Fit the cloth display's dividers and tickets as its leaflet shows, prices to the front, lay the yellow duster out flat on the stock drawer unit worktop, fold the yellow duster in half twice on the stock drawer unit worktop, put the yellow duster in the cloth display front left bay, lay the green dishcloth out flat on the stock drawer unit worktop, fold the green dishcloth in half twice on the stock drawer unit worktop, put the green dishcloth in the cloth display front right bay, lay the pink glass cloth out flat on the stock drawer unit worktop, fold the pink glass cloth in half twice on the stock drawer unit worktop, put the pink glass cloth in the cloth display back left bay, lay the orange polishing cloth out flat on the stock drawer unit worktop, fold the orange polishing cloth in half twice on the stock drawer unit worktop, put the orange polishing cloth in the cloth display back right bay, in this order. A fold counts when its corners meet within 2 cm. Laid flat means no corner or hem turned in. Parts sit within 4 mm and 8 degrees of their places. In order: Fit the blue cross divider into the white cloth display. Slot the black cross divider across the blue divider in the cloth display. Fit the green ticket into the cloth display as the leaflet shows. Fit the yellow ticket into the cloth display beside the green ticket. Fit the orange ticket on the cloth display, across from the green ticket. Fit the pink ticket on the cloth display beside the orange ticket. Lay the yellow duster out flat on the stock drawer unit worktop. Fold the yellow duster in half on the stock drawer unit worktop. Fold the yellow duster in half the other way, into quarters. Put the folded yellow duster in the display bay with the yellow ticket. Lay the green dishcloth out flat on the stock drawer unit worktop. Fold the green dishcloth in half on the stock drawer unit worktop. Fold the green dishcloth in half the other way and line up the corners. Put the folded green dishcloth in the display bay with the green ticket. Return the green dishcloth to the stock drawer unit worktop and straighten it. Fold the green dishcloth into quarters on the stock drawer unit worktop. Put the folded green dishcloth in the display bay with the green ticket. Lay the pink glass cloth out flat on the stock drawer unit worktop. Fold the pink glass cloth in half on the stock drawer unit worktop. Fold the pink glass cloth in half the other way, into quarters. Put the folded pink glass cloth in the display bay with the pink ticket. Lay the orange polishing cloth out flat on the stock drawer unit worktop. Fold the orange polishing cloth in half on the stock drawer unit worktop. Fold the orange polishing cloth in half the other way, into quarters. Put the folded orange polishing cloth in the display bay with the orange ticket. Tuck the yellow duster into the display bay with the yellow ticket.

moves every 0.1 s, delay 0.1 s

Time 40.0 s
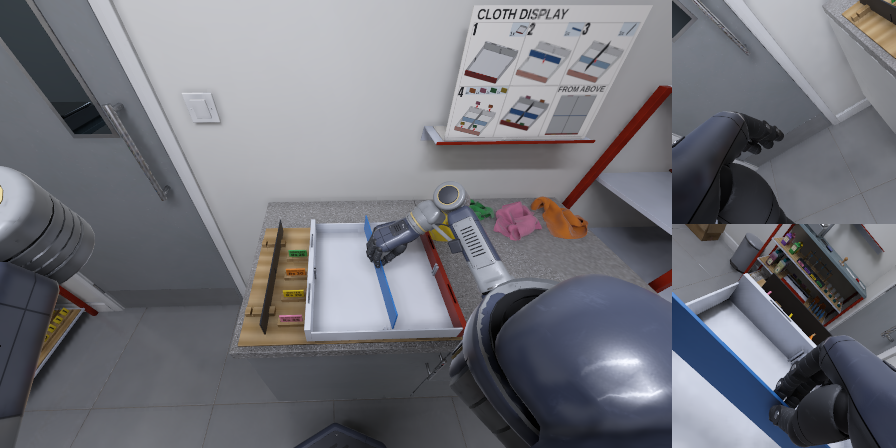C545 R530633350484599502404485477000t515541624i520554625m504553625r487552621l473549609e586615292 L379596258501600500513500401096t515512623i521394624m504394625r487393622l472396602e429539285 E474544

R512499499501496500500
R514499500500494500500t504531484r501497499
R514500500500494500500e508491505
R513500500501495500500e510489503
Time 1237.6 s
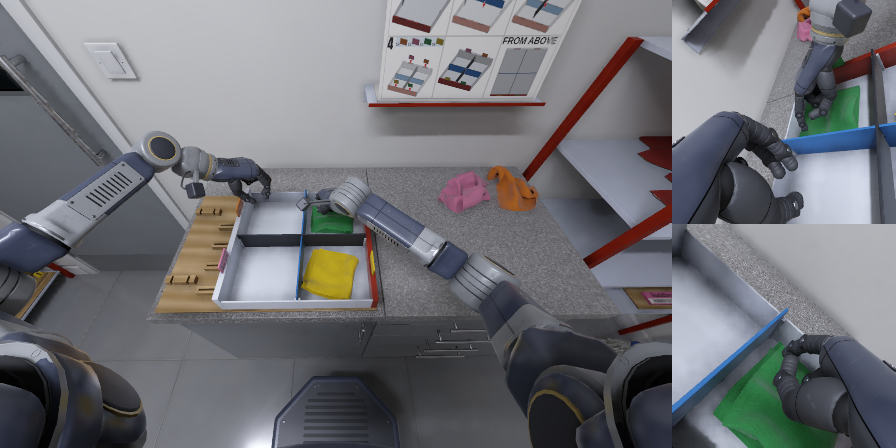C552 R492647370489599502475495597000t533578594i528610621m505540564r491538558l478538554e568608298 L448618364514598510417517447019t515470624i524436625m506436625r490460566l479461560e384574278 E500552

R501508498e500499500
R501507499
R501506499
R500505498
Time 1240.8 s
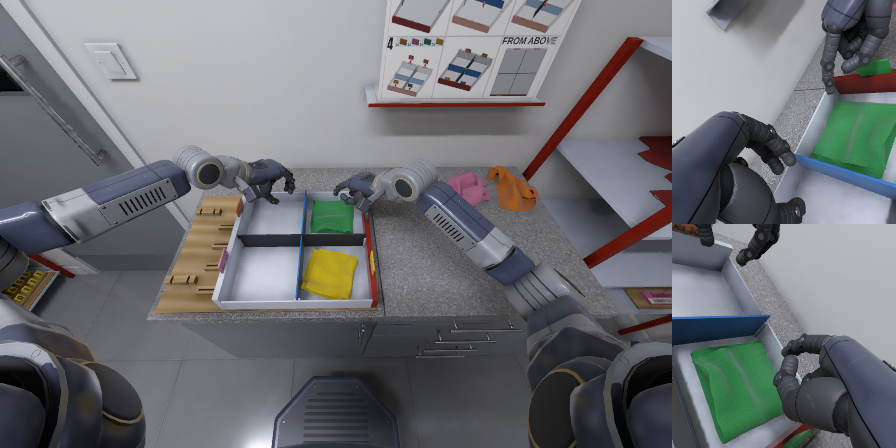C552 R514628367488599511434484573000t533578594i529610621m505540564r491538558l478538554e592603290 L465620368512598516441520422030t514476624i524431625m506431625r490460566l479461560e388562287 E500552

R505495499501496500500 L505500500
hold
hold
hold
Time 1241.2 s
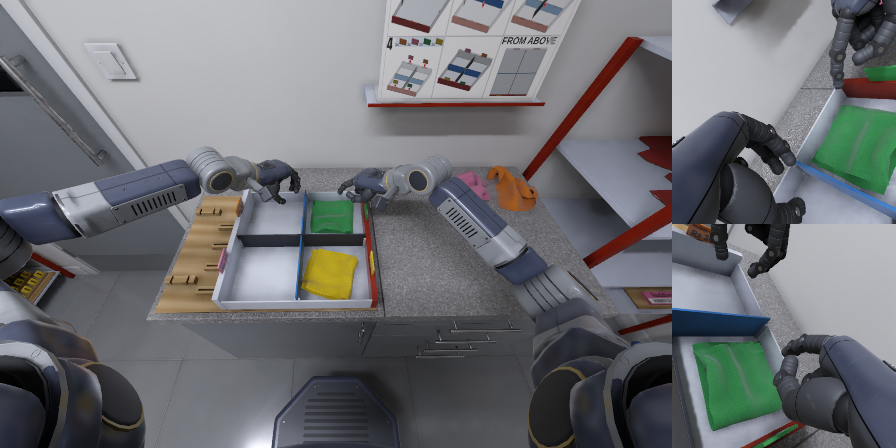C552 R516627367488599512430483569000t533578594i529610621m505540564r491538558l478538554e593603290 L467621369512598516444520420030t514476624i524431625m506431625r490460566l479461560e389561288 E500552

hold
hold
R501500499
R500501498
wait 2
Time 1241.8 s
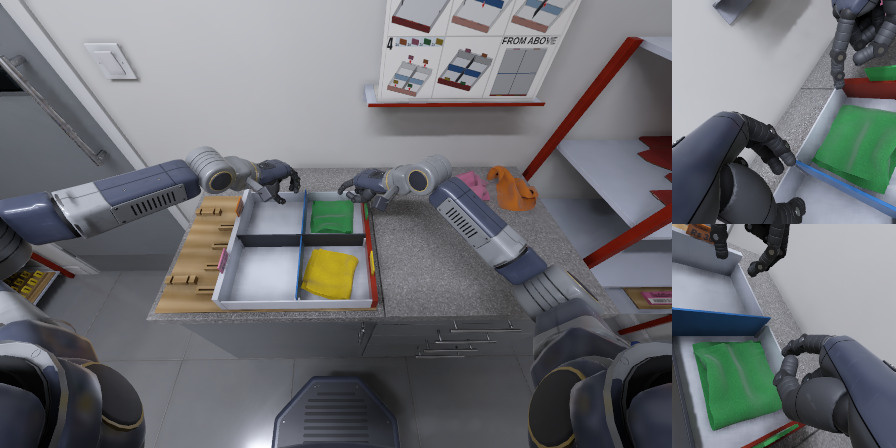C552 R516627367488599512430483569000t533578594i529610621m505540564r491538558l478538554e593603289 L467621369512598516444520420030t514476624i524431625m506431625r490460566l479461560e389561288 E500552

hold
Rt500498502i499500500
Rt499484516i498499502m500499512r500500501
Rt493453531i496497502m500511540r500500502l500500501
Rt488426528i496496503m500541557r500501505l501500502
Rt486430513i497496502m501564545l501501504
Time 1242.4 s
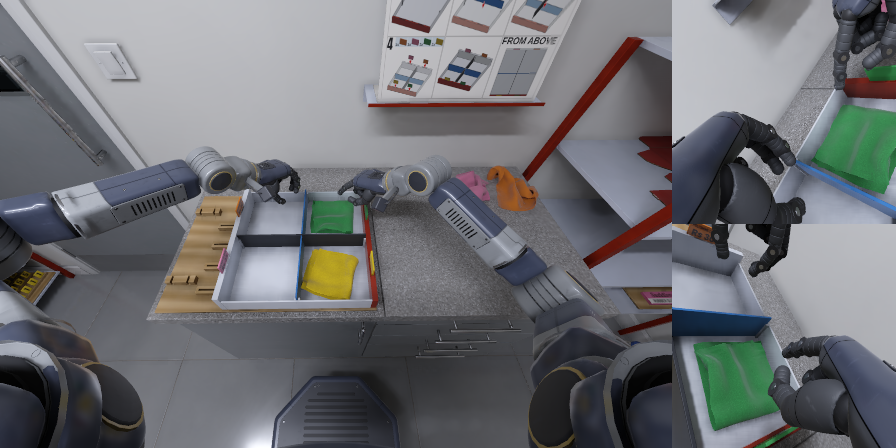C552 R516627367488599512430483569010t530550619i526608623m504542593r491538560l478538555e593603289 L467621369512598516444520420030t514476624i524431625m506431625r490460566l479461560e389561288 E500552

Rt488453499i498498501m501555520r500502504l501501504
Rt493478495m500530502r500501503
Rm500510499
Rr499501501
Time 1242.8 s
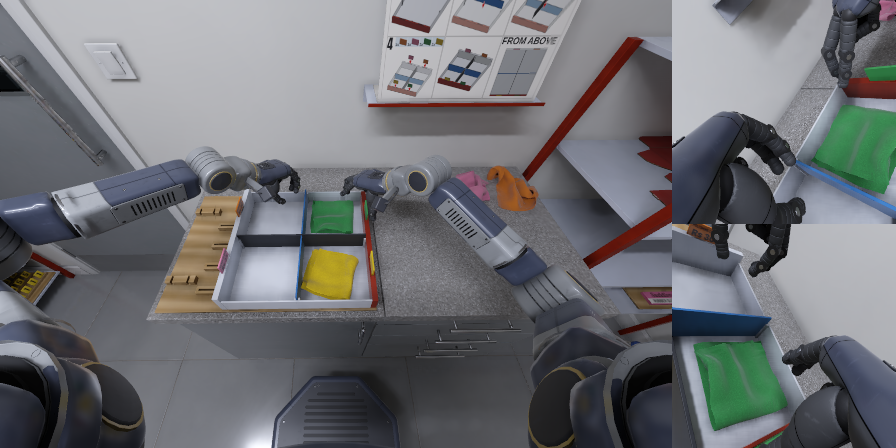C552 R516627367488599512430483569096t516490624i523603625m506604626r491540565l479538559e593603289 L467621369512598516444520420030t514476624i524431625m506431625r490460566l479461560e389561288 E500552

B500498500
B500491500
B500481500
B501471500
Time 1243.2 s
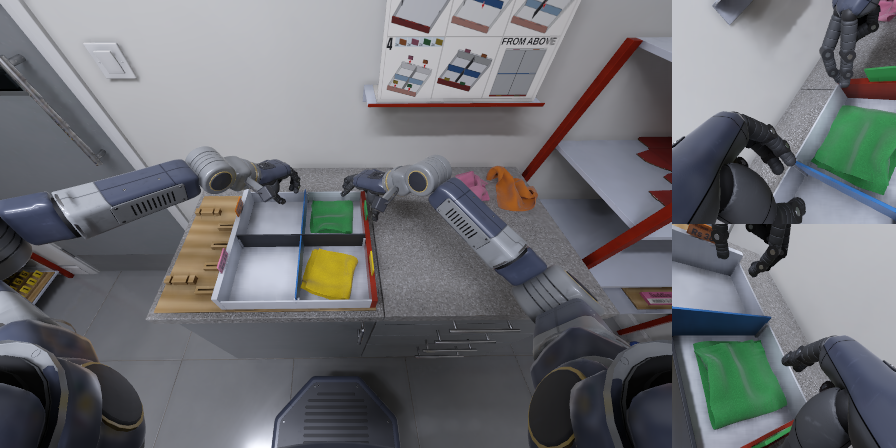C552 R517627367488599512430483569096t515488623i523603625m506606625r490540566l479539559e595603289 L467621369512598516444520420030t514476624i524431625m506431625r490460566l479461560e390561288 E500552

B501461499
B501453499
B502447500
R501499499 B502442500
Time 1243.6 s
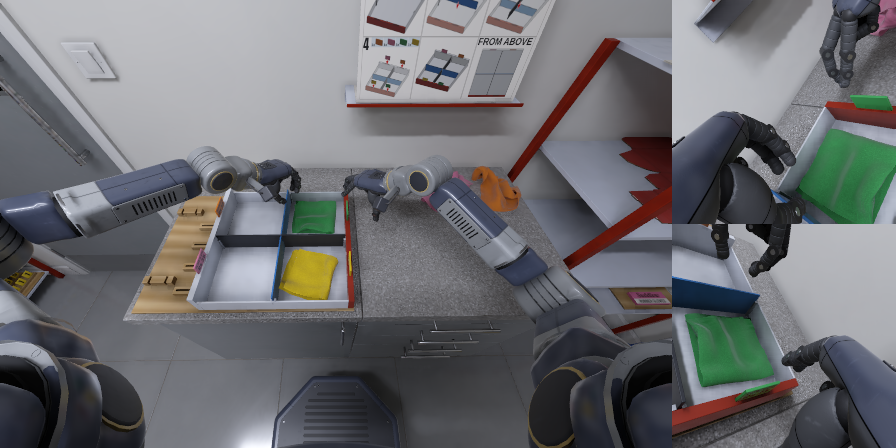C552 R517627367488599512430483569096t515488623i523603625m506606625r490540566l479539559e597603289 L467621369512598516444520420030t514476624i524431625m506431625r490460566l479461560e392561288 E500552

B502438500
B501435499
B502433499
B502434499
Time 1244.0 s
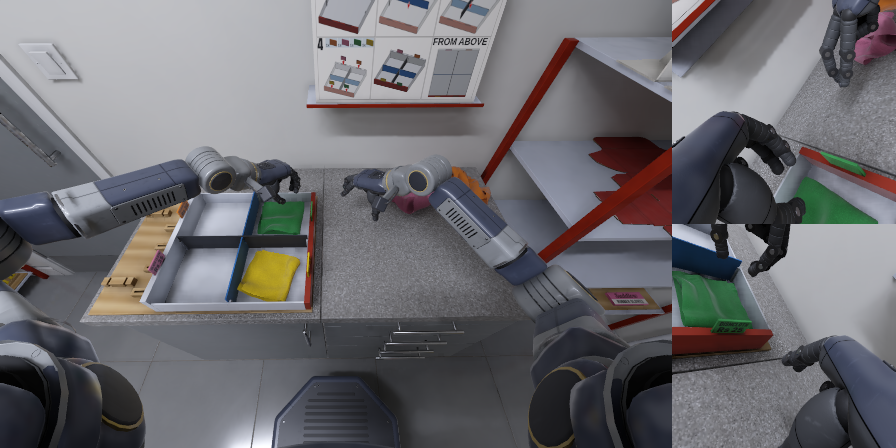C552 R516627367488599512430483569096t515488623i523603625m506606625r490540566l479539559e598603289 L467621369512598516444520420030t514476624i524431625m506431625r490460566l479461560e393561288 E500552

B502436500
B501439500
B501444500
B501451499
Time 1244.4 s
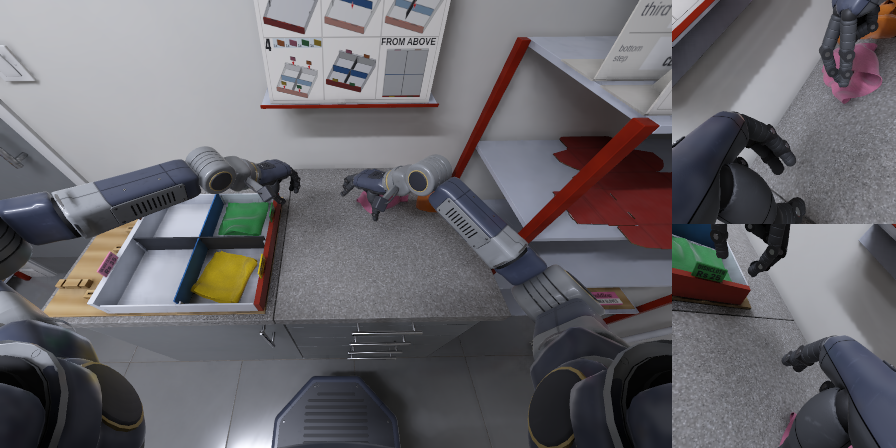C552 R516627367488599512430483569096t515488623i523603625m506606625r490540566l479539559e596603289 L467621369512598516444520420030t514476624i524431625m506431625r490460566l479461560e391561288 E500552

B501459499
B501467500
B501476500
B501486500
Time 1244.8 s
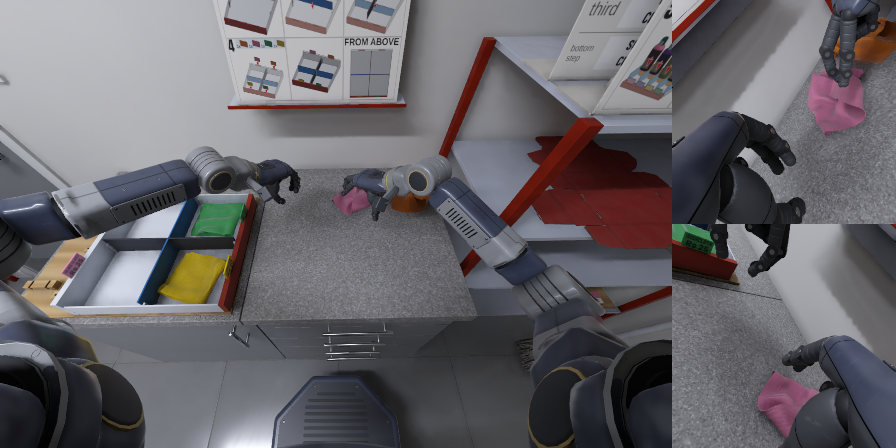C552 R516627367487598512430483569096t515488623i523604625m506606625r490540566l479539559e593603290 L466621369511598516444520420030t514476624i524431625m506431625r490460566l479461560e388561288 E500552

hold
hold
hold
hold
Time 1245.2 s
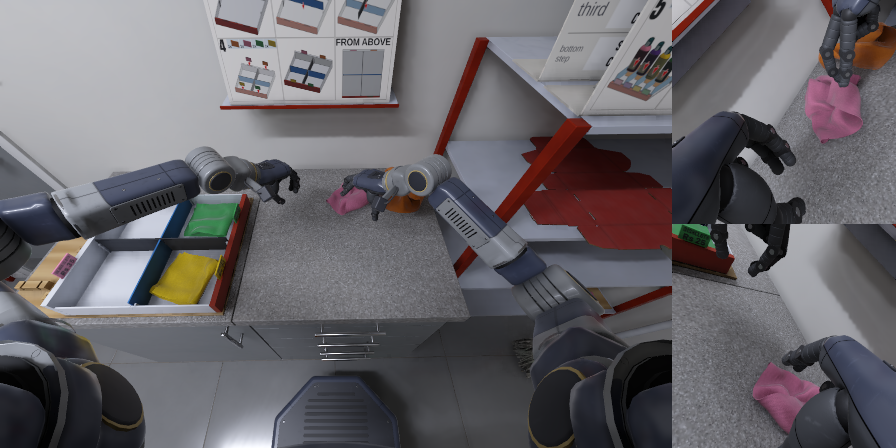C552 R516627367488599512430483569096t515488623i523604625m506606625r490540566l479539559e593603289 L466621369512598516444520420030t514476624i524431625m506431625r490460566l479461560e388561287 E500552

L503499499501500500500
hold
hold
hold
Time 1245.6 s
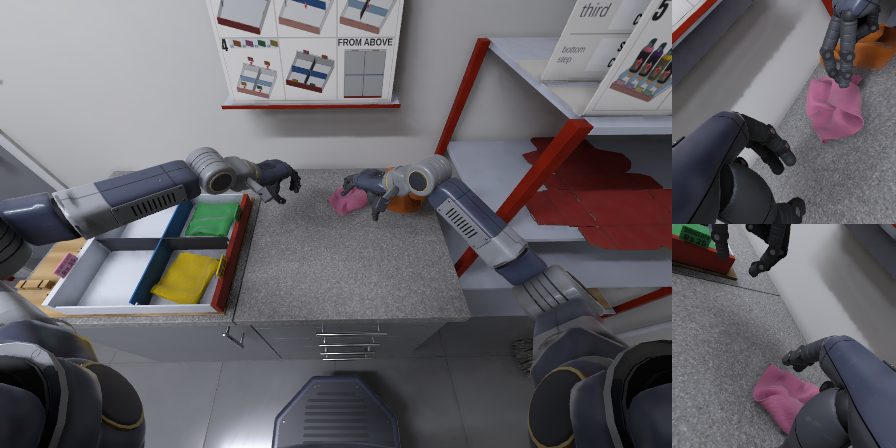C552 R516627367488599512430483569096t515488623i523604625m506606625r490540566l479539559e593603289 L467621369512598517444521420030t514476624i524431625m506431625r490460566l479461560e388561288 E500552

hold
hold
hold
hold
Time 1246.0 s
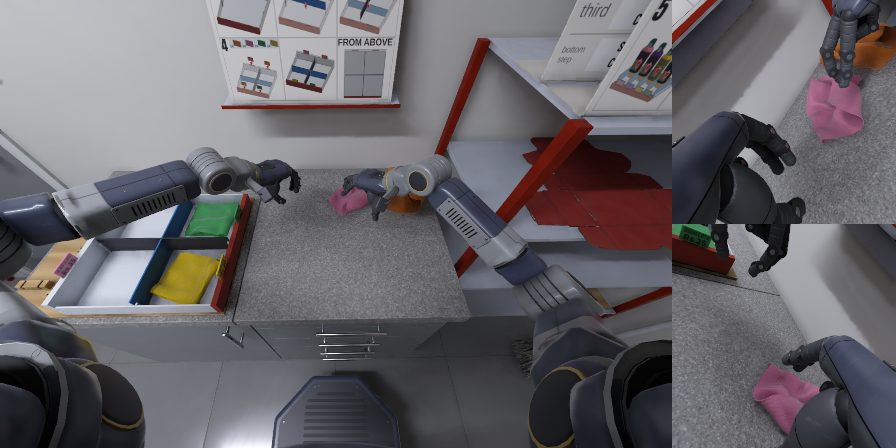C552 R516627367488599512430483569096t515488623i523604625m506606625r490540566l479539559e593603289 L467621369512598517444521420030t514476624i524431625m506431625r490460566l479461560e389561288 E500552

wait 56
Rt500503501i500499500m500499500 L501500499
R501499501501502501500t500506502 L503502501501501500500
R502499504502505501500t500514503i500497501m500496501r500500499l500501499 L505504503501502499500t501500500i500501500
R504499507503507502500t500507501i501497499m500493500r500500501l500501500 L508507505502503498500
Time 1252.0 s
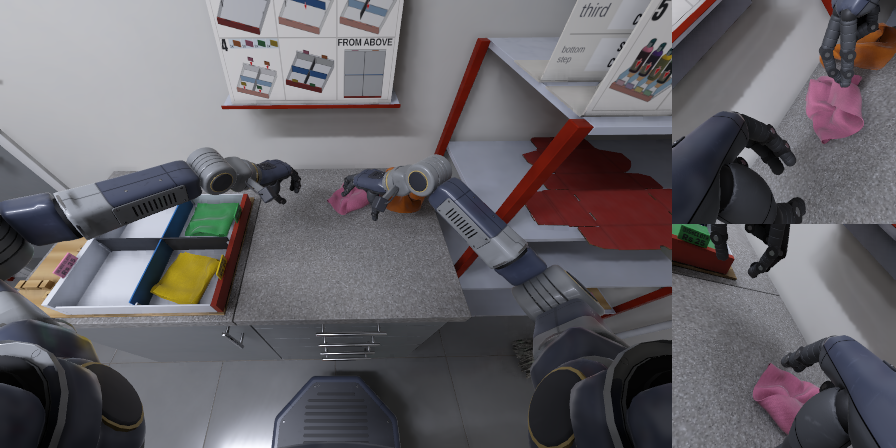C552 R516627367487598513431482571096t515492624i523599626m506605625r490540566l479539559e593604289 L468621370512598518443522420030t514476624i524431625m506431625r490460566l479461560e389563288 E500552

R504499508504509503500t500507500i501493499m500489500r500500501 L510509507503503498500t500499500i500499500m500501500
R504500509504510503500t500507499i500492499m500489500l500500501 L510509508503504498500i500501500
R504500508504510502500t500508499i500490499m500488499 L510509508503504498500i499500500
R504499508504510502500t500509500i500489500m500488500 L510509507503504498500t500496499i500503499m500502499r500500499l500500499
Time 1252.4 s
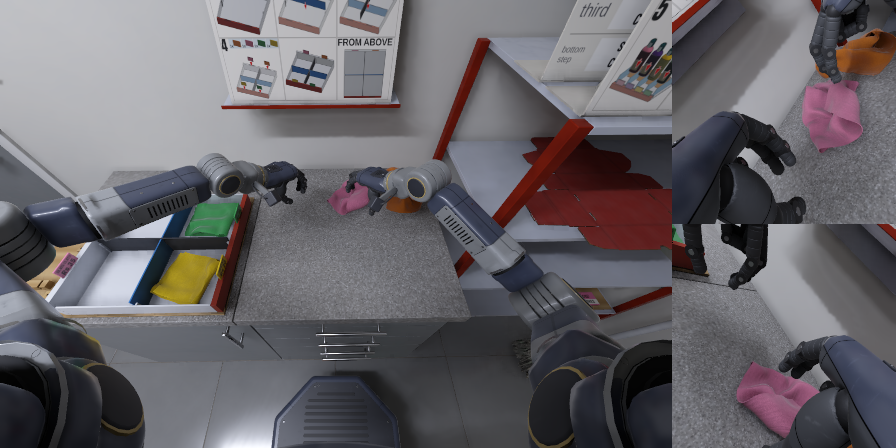C552 R518627372486597520442476578073t515504625i524591626m506593626r490540566l478539560e592607287 L472625373516597520440526424029t515475624i524431625m506431625r490460566l479461560e392568291 E500552

R504499508504509503500t500511500i500488500m500488500 L510509506503503498500t500500501i500501500m499500500r500500501l501500500
R503500507503507502500t500511500i500488500m500488500 L508507505502502498500t500501500m500499500r500500501l501500500
R502500504502505501500t500509500i500488500m500488500 L506504503501502499500i500499501r500500501l500500501
R502499501t500509500i500495500m500489500 L503502501501501499500
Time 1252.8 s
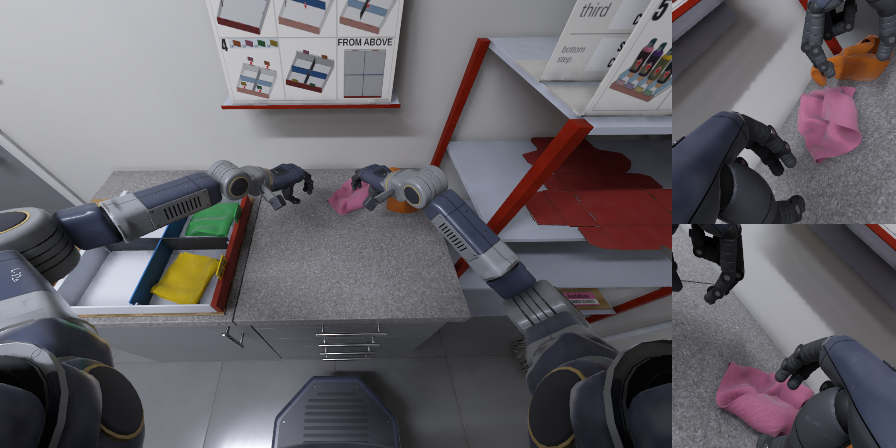C552 R519627376485595526453470583046t515516625i524576625m506577625r490540566l478539560e590610285 L476629377520595523437530428028t515475624i524432625m506432625r490460567l479461559e395573293 E500552

R501499499501501500500t500508500i500495500m500495500
R500499499t500504500i500497500m500497500
Rt500503499m500498499 Lr500500499
Rt501510498i499494499m500494499r500500498l501500498
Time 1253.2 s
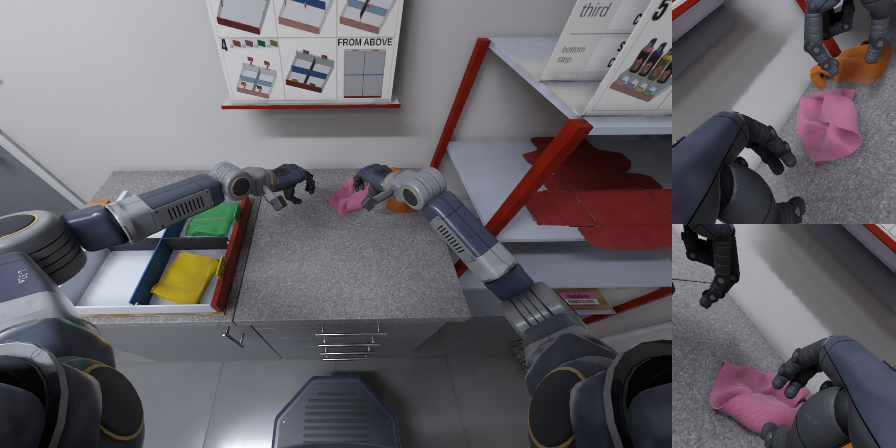C552 R520627376486595527455469584031t515524625i524570625m506569625r490540566l478539560e589610285 L476630377521595523437531429029t515475624i524432626m506431625r490460567l479461560e395573293 E500552

Rt500501500i500499500m501500500r501500500l501500500
hold
Rm500503501r500500501
hold
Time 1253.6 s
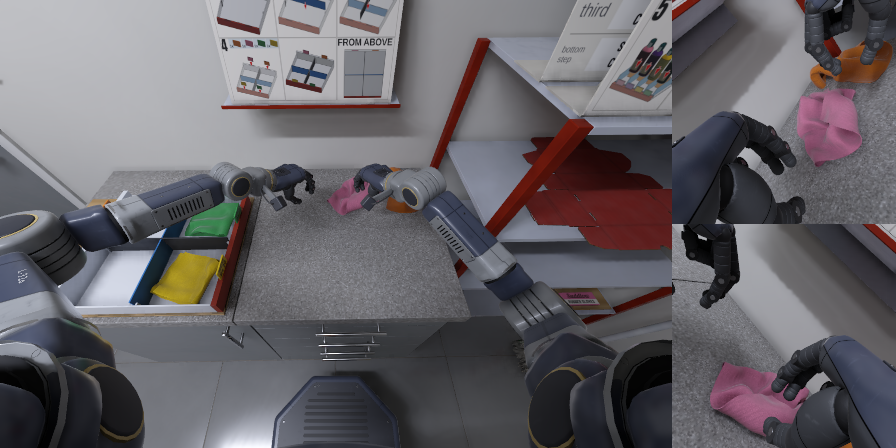C552 R520627376486595527455469584028t515525625i524568625m506569626r490540566l479539560e589610285 L476630377521595523437531429029t515475624i524432626m506431625r490460566l479461560e395573293 E500552

hold
hold
R500499499 L500499499
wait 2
L500499498
hold
Le501506500
Le503521496
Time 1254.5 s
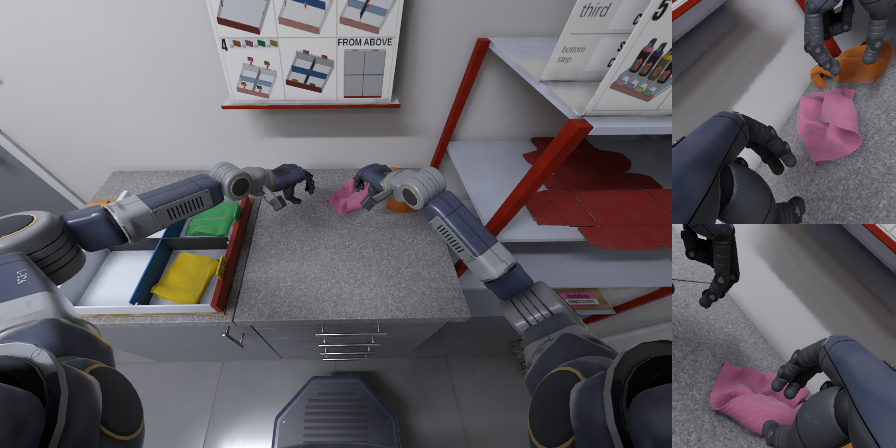C552 R520627376486595527455469584028t515525625i524568625m506569626r490540566l479539560e589610285 L476629377521595523437531429029t515475624i524432626m506431625r490460566l479461560e394574292 E500552

Le505533492
Le508536491
Le511536492
L501499499e514535492
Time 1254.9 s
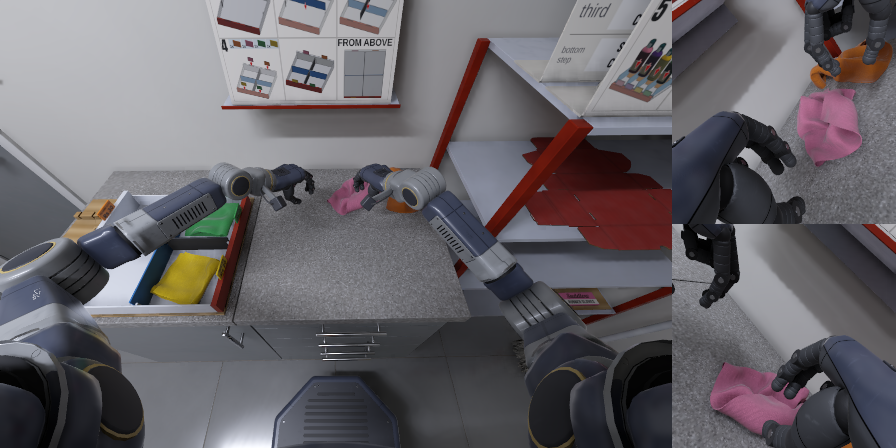C552 R520627376486595527455469584028t515525625i524568625m506569626r490540566l479539560e589610285 L476630377521595523437531429029t515475624i524432626m506431625r490460566l479461560e397589288 E500552

Le516533493
Le517530494
Le513519496
hold
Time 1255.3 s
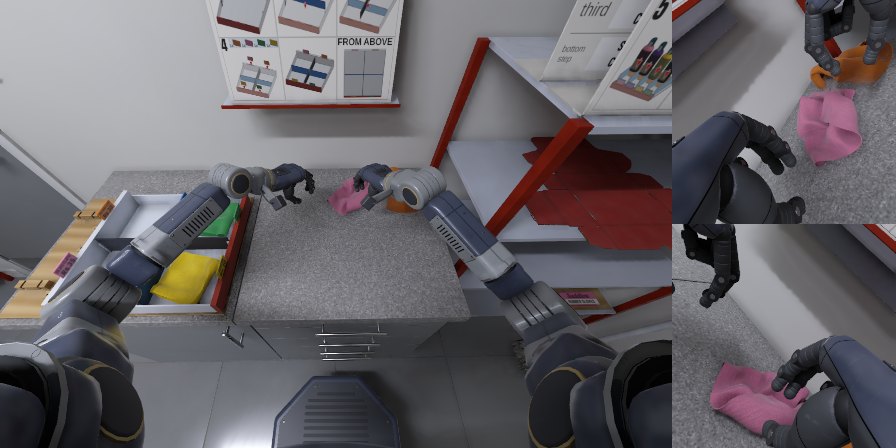C552 R520627376486595527455469584028t515525625i524568625m506569626r490540566l479539560e589610285 L476629377521595523437531429029t515475624i524432626m506431625r490460566l479461560e402599285 E500552

L500499499
hold
hold
R501499498500499500500 L502502500501501500500
R501499497 L505505502501501499500
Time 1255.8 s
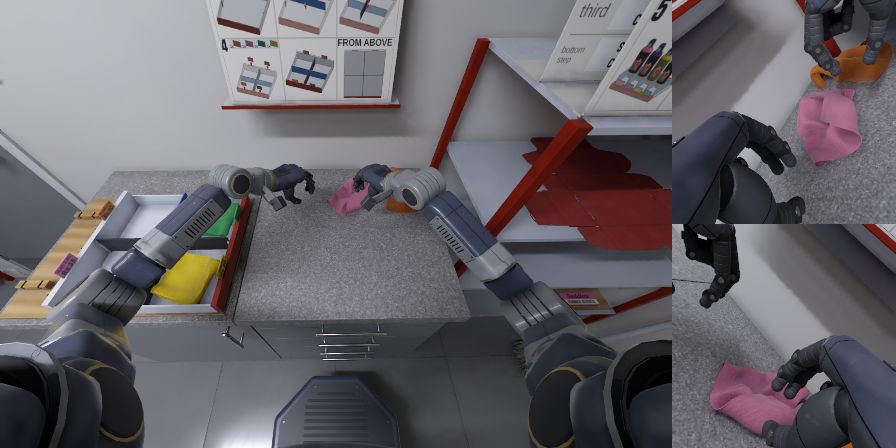C552 R520627376486595527454469584028t515525625i524568625m506569626r490540566l479539560e590610285 L476630377521595523437531429029t515475624i524432626m506431625r490460566l479461560e404602285 E500552

R502499496500498500500 L509507503502501498500
R504500495499497500500 L510509504503501497500i500499500
R504499496499497500500 L511510504503501497500
R503499496499497500500 L510509505503501497500
